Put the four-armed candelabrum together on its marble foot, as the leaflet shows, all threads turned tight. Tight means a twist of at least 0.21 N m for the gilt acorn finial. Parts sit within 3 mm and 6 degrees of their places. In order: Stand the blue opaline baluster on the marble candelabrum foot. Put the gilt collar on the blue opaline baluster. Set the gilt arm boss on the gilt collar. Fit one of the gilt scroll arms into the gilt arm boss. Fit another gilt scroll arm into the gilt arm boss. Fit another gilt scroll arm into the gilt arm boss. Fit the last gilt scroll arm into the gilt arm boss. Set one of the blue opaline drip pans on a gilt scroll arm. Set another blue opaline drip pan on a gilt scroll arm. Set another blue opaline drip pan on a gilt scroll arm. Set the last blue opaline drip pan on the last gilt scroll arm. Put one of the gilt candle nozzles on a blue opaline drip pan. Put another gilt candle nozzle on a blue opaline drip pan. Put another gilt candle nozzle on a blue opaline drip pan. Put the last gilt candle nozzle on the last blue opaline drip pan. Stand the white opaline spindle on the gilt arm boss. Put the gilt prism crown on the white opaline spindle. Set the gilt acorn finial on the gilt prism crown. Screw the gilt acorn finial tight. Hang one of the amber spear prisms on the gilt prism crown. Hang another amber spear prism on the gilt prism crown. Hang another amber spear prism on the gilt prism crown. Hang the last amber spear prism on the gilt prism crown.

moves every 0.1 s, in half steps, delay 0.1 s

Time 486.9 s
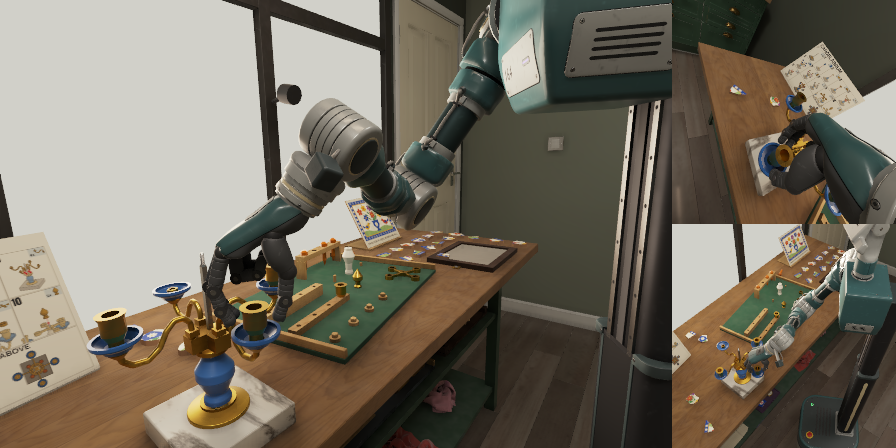C510 R475543354498600504400498497040t515519624i523574625m506574626r490540566l478539560e532520426

R500450513m500501500
R496446545500506500500e485488528
R493458581500512500500e496490552
R495478602500518500500e512498566
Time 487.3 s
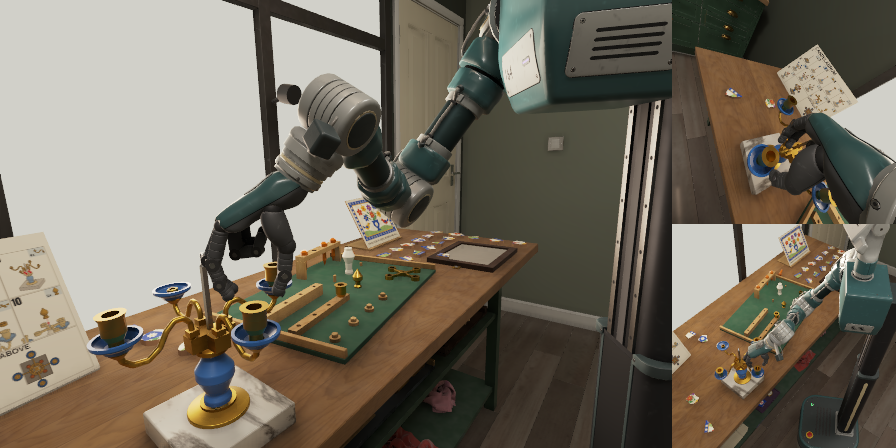C510 R474534361498600504400498500042t515518624i523575625m506575625r490540566l479539560e530518432

R498492607500524500500e524502567
R502504607500526500500e533502566
R506508605500526500500e539502565
R507512605501526497500e543500565
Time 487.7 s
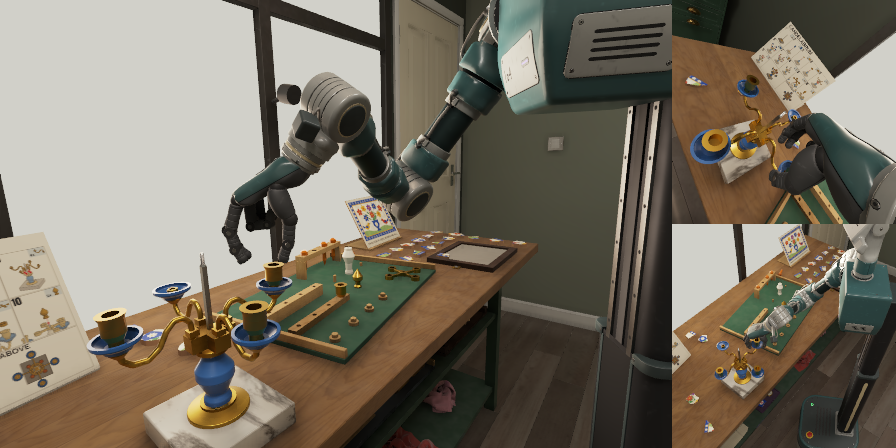C510 R474533384498600503402498517042t515518624i523575625m506575625r490540566l479539560e538519446

R509516604501526497500e546498562
R511520603500526500500e551496563
R515522603500526500500e555494562
R517522602500526500500e556492559
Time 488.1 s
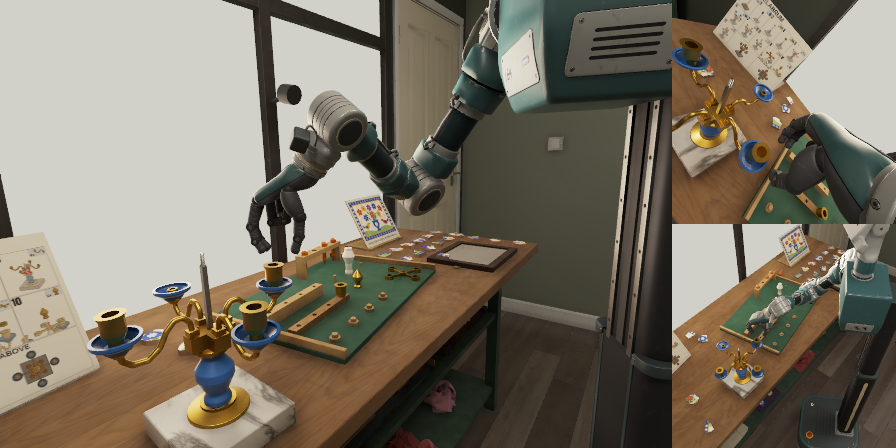C510 R477536407500600503407499536042t515518624i523575625m506575625r490540566l479539560e549518460

R519524601500526500500e558488555
R521526600500526500500e560484554
R524526598500526500500e561482552
R527528599500526500500e562478549
